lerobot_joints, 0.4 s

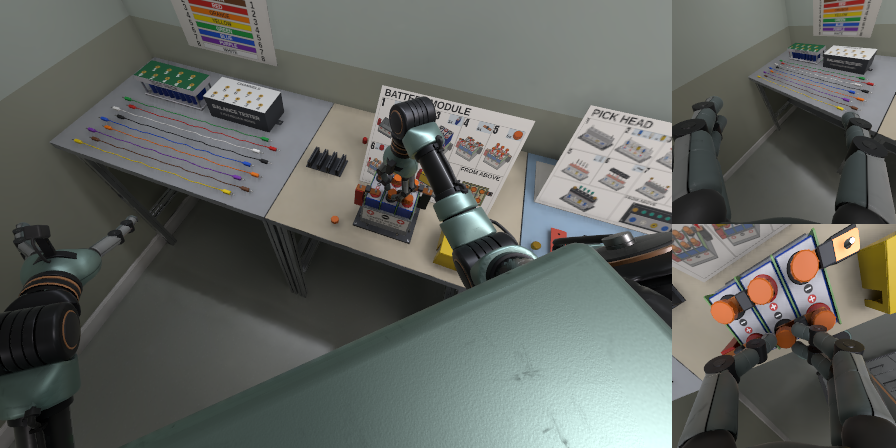R joints 19 19 89 19 -108 158, 508 -356 163, 0 0 -100, -93 -37 0, 15, tips 0 -16 146, 12 16 147, -12 16 147. L joints -13 17 136 0 -55 92, 530 282 348, 93 4 -37, -5 -97 -25, 126, tips 0 75 145, 12 -74 147, -12 -74 147. Torso joints 935. Base. Camera 115 -26 801, 47 -20 -86, -39 -92 0
{"right_j1.pos": 19.0, "right_j2.pos": 19.5, "right_j3.pos": 89.0, "right_j4.pos": 19.4, "right_j5.pos": -107.9, "right_j6.pos": 157.8, "right_grip.pos": 12, "right_thumb_x.pos": 0.0, "right_thumb_y.pos": -16.5, "right_thumb_z.pos": 145.5, "right_index_x.pos": 11.5, "right_index_y.pos": 16.2, "right_index_z.pos": 146.6, "right_middle_x.pos": -11.5, "right_middle_y.pos": 15.9, "right_middle_z.pos": 146.8, "left_j1.pos": -12.8, "left_j2.pos": 17.2, "left_j3.pos": 135.6, "left_j4.pos": 0.2, "left_j5.pos": -54.7, "left_j6.pos": 92.1, "left_grip.pos": 100, "left_thumb_x.pos": 0.0, "left_thumb_y.pos": 75.1, "left_thumb_z.pos": 145.4, "left_index_x.pos": 11.5, "left_index_y.pos": -74.1, "left_index_z.pos": 146.5, "left_middle_x.pos": -11.5, "left_middle_y.pos": -74.1, "left_middle_z.pos": 146.5, "t1.pos": 934.6, "forward.pos": 0.0, "left.pos": 0.0, "turn_left.pos": 0.0}

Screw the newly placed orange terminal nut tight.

{"right_j1.pos": 19.0, "right_j2.pos": 19.5, "right_j3.pos": 89.6, "right_j4.pos": 19.5, "right_j5.pos": -108.7, "right_j6.pos": 106.0, "right_grip.pos": 19, "right_thumb_x.pos": 0.0, "right_thumb_y.pos": -21.1, "right_thumb_z.pos": 144.8, "right_index_x.pos": 11.5, "right_index_y.pos": 19.8, "right_index_z.pos": 145.8, "right_middle_x.pos": -11.5, "right_middle_y.pos": 20.2, "right_middle_z.pos": 147.1, "left_j1.pos": -12.9, "left_j2.pos": 17.3, "left_j3.pos": 135.6, "left_j4.pos": 0.2, "left_j5.pos": -54.6, "left_j6.pos": 92.2, "left_grip.pos": 100, "left_thumb_x.pos": 0.0, "left_thumb_y.pos": 75.2, "left_thumb_z.pos": 145.4, "left_index_x.pos": 11.5, "left_index_y.pos": -74.1, "left_index_z.pos": 146.5, "left_middle_x.pos": -11.5, "left_middle_y.pos": -74.1, "left_middle_z.pos": 146.5, "t1.pos": 934.6, "forward.pos": 0.0, "left.pos": 0.0, "turn_left.pos": 0.0}
